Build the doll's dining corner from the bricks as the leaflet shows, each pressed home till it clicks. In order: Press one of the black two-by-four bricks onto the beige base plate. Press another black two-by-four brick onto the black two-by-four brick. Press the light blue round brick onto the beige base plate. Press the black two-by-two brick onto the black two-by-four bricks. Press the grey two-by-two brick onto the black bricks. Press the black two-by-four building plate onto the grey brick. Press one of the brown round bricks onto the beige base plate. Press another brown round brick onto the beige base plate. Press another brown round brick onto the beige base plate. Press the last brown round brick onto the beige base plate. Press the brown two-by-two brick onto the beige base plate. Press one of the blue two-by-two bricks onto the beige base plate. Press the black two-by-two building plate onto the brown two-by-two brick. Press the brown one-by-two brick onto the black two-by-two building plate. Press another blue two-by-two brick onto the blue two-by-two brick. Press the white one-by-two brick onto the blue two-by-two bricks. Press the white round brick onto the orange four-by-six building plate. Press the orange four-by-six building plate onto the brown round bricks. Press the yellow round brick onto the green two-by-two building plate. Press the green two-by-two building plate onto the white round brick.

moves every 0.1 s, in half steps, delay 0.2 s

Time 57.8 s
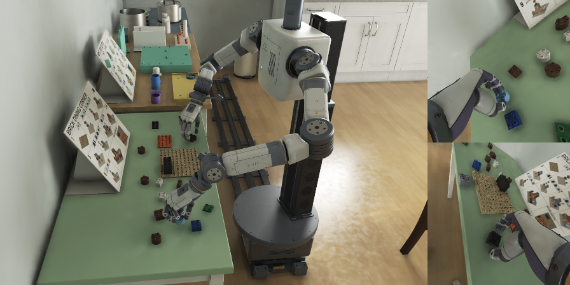C532 R480723616500600500445500417053t515513625i524581626m506581625r490541566l478539560e501680719 L477718479500600499599500517024t515475624i523435625m506436625r490457556l478458551e580649492

R500502500 L477482605500544500500
L477484605501544502500
L478484607503544501500
L478484607502544499500t500476493
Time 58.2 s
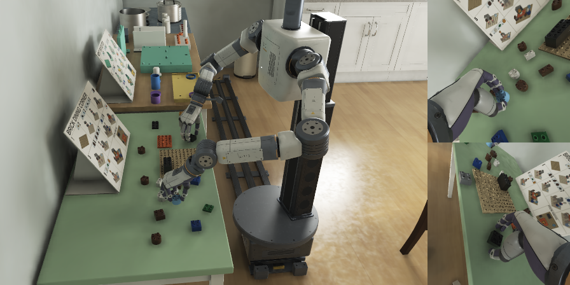C532 R480725616500600500445500417053t515513625i524581626m506581625r490541566l478539560e501681719 L472714502500600499599500485024t515475624i523435625m506436625r490457556l478458551e576650493

L478484607500544500500
L479484604500542500500e449506517
L479484604500542500500e444504520
L477484605502542499500e440506525
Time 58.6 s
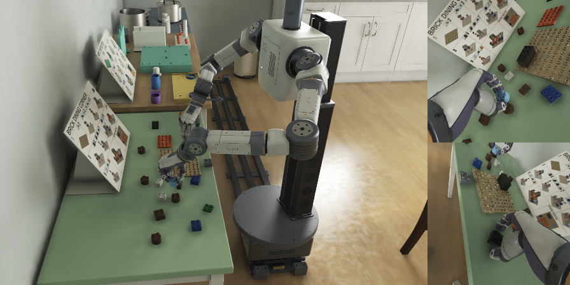C532 R480725616500600500445500417053t515513625i524581626m506581625r490541566l478539560e501681719 L469711520500600500592500460024t515475624i523436625m506436625r490457556l478458551e569652496

L477484605502542499500e436510530
L478484607502544499500e434510533
L478484607500544500500
L478484607500544500500
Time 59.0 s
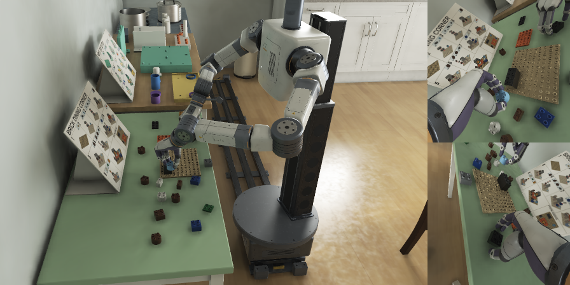C532 R480725616500600500445500417053t515513625i524581626m506581625r490541566l478539560e502681719 L464708543500600500574500433024t514475624i523436625m506436625r490457556l478458551e558654500

L479484604500542500500
L479486604502542499500
L479498604502542499500
L479516600500542500500e431508568
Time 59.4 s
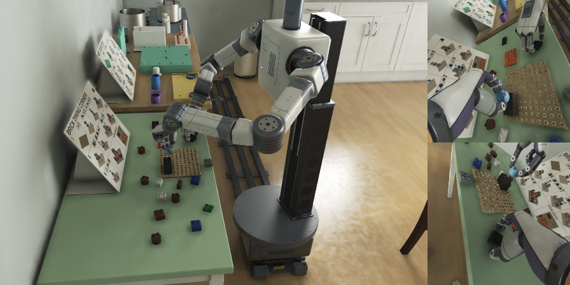C532 R480725616500600500445500417053t515513625i524581626m506581625r490541566l478539560e501681719 L460705563500600500552500415024t514475624i523436625m506436625r490457556l478458551e544655508

L484550578500544500500
L488576554500542500500
L497582525500528500500
L499566510500514500500
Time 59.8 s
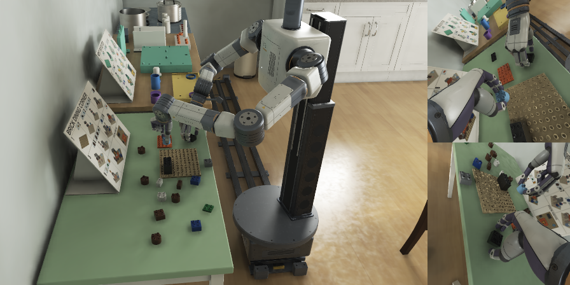C532 R480725616500600500445500417053t515513625i524581626m506581625r490541566l478539560e501681719 L456707582501600500526500403024t514475624i523436625m506436625r490457556l478458551e531657521

L500540500
hold
L500502500
Lt502476492i499510497
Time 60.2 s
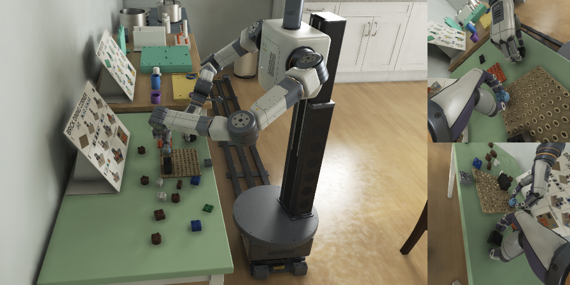C532 R480725616500600500445500417053t515513625i524581626m506581625r490541566l478539560e502681719 L455720585501600500512500401024t514475624i523436625m506436625r490457556l478458551e528663528

hold
hold
hold
hold
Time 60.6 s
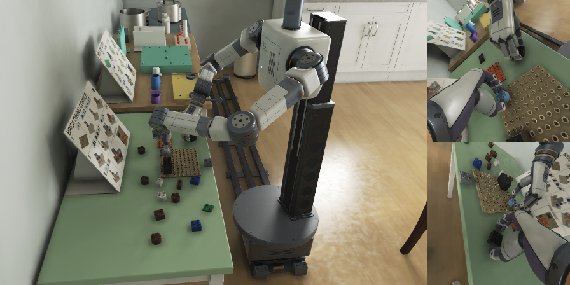C532 R480725616500600500445500417053t515513625i524581626m506581625r490541566l478539560e502681719 L455721585501600500512500401024t514475624i524436625m506436625r490457556l478458551e528663528

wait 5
Rt500505500i500495500m500495500 L502500499500498504500
L502500499501494506500
Rt500505500i500495500m500495500 L502502499501494506500
Rt500504500i500494500m500495500 L502502499
Rt500504500i500494500m500495500 L500504500t503476493
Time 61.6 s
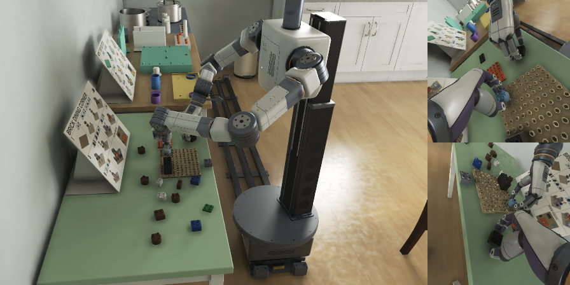C532 R480725616500600500445500417046t515516625i524577626m506577625r490541566l478539560e502681719 L456721585499600500514500401024t514474624i524436625m506436625r490457556l478458551e529664527

Rt500504500i500494500m500495500 L500506500
Rt500504500i500494500m500495500 L500508500
Rt500505500i500494500m500495500 L500508500
Rt500505500i500494500m500495500 L500512500
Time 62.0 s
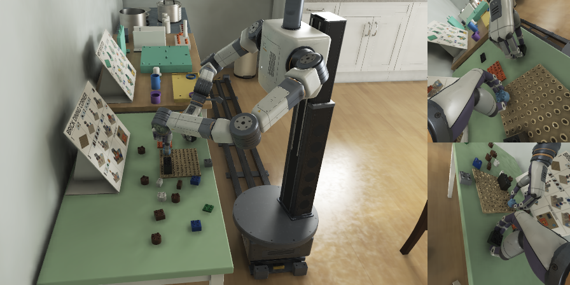C532 R480725616500600500445500417036t515520625i524571626m506572625r490541566l478539560e502681719 L456721585498600500516501401024t515475624i524436625m506436625r490457556l478458551e530664526

Rt499500500i500498500m500494500 L500516500
Rt500506499i499496499m500497499r500500499l501500499 L500522500
Rt501516496i499492497m500494497r500500497l501500498 L500528500
Rt502526492i498489496m499491495l501500497
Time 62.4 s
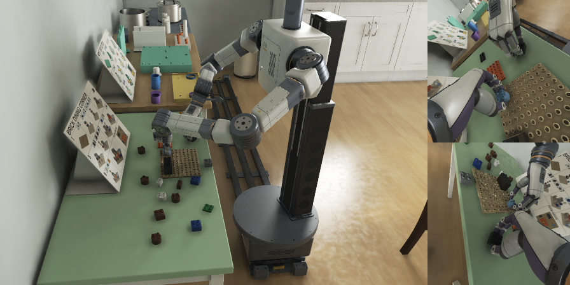C532 R480725616500600500445500417029t515522625i524566626m506567626r490541566l478539560e502681719 L456723585497600501515501401024t515475624i524436625m506436625r490457556l478458551e530665527

Rt503527491i499488496m499490495r500500497
Ri498487496m499489496r500500497l500500497 L500514500
Rt502525492r500500497 L500506500
Rr500500497l500500498 L500502500
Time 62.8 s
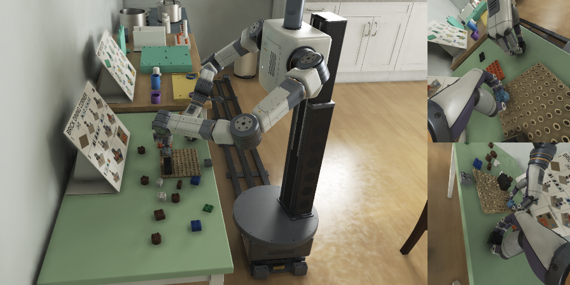C532 R481725616499600500445500417026t515525624i524565625m506566625r490540564l479539558e502681719 L456724585497600501515501401024t515475624i524436625m506436625r490457556l478458551e530666527

Rr500500497l501501498 L500500500
hold
Rr500501497l500501498 L500500500
hold
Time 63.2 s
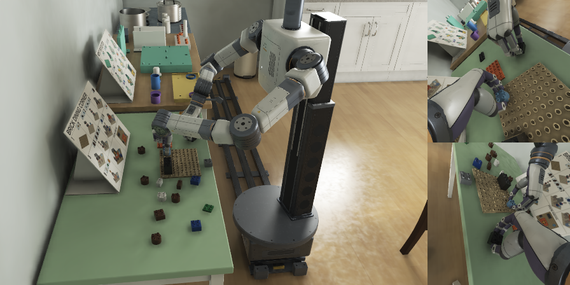C532 R480725616500600500445500417026t515525624i523566625m506566625r490540560l479540555e502681719 L456723585498600500515501401024t515475624i524436625m506436625r490457556l478458551e530666527

hold
Rr499501498l500501498 Lt501487497i499505499m500506498
Lt500501500i500501500m500501500e498492497
L500500500t500502500i500498500m500498500
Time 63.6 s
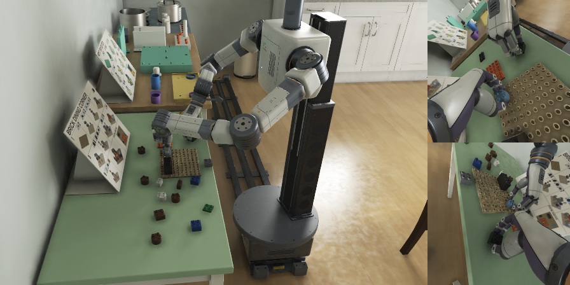C532 R480725616500600500445500417026t515525624i523566625m506566625r490541557l479541552e502681719 L456723585498600501515501401024t515475624i524436625m506436625r490457556l478458551e530666527

Lt500504500i500496500m500496500
Lt500509500i500489500m500488500r500501502l500501501
Lt500513500i500485500m500483500r501503503l501503503
Lt500508500i500489500m500488500r500501505l500501504
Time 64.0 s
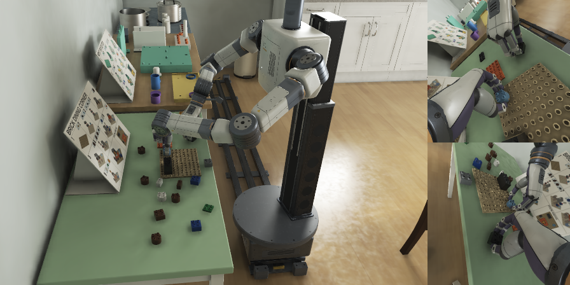C532 R480725616500600500445500417026t515525624i523566625m506566625r490542556l478542551e502681719 L456723585498600500515501401029t515478624i524434625m506434625r490457556l478458551e530664527

Li499494500r500501503l500501503
Lr500499505l501501506
Lr500501505
Lr500501505
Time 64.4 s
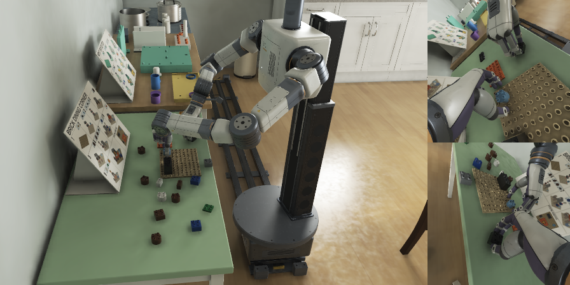C532 R480725616500600500445500417026t515525624i523566625m506566625r490542556l478542551e502681719 L456723585498600500515501401054t514488624i524420625m506419625r490459560l478460555e530664527

hold
Lt501499500
L500498500
L505488497
L512472493
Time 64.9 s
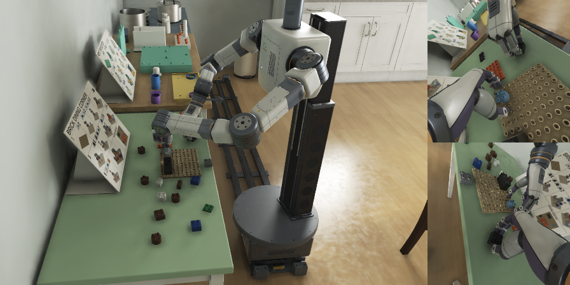C532 R480725616500600500445500417026t515525624i523566625m506566625r490542556l478542551e502681719 L456723585498600500515501401054t515488624i523419625m506419625r490460566l479461559e530664527

L533460482
L560456468
R499490494500498500500 L585460455
R495474484 L595466449499502498500
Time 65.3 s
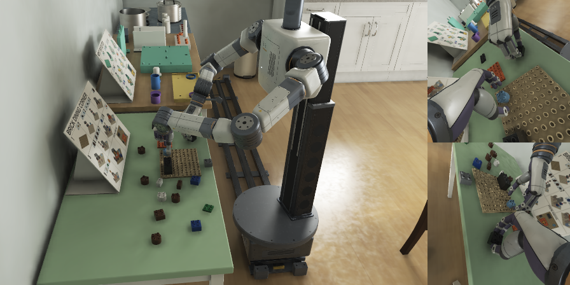C532 R480725616500600500445500417026t515525624i523566625m506566625r490542556l478542551e502681719 L458719583497600500515501401054t515487624i523419625m506419625r490460566l479461559e532663523

R486460462500490500500 L597472448
R474458434500478500500 L597474448
R465462409499466498500 L597474448501500497500e591474438
R463470396499460498500 L599474447e591470445
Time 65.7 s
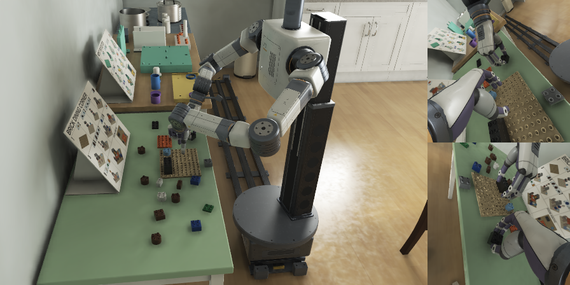C532 R479721613500600500447500415026t515525624i523566625m506566625r490542556l478542551e499680717 L475712574497600500515500401054t515487624i523419625m506419625r490460566l479461559e546660509

R462474395500460500500 L597474448e594464450
R460474396500460500500 L600474449501500497500
R462474395498460501500 L592474451
R461476393497460499500 L583478456500502496500
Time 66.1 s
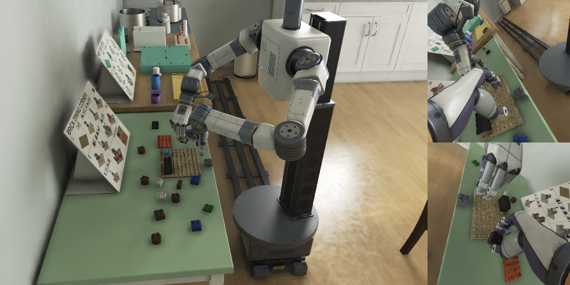C532 R472715595501600500469500405026t515525624i523566625m506566625r490542556l478542551e489676699 L494707564498600500515500401054t515487624i523419625m506419625r490460566l479461559e564655498

R462478395498460501500 L560486468
R460482396498460501500 L530492484
R464492410498468501500 L509498495
R473510437500482500500
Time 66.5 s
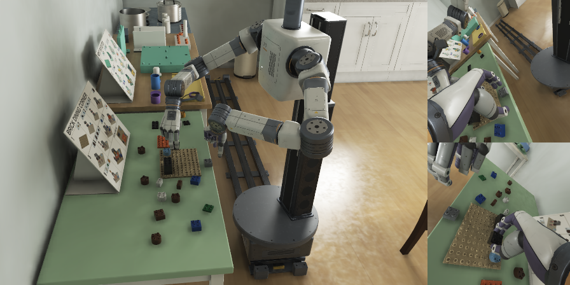C532 R465710574501600500495500400026t515525624i523566625m506566625r490542556l478542551e483670678 L510702556499600500514500401054t515487624i523419625m506419625r490460566l479461559e581648492

R485518467500494500500
R494514487
hold
hold
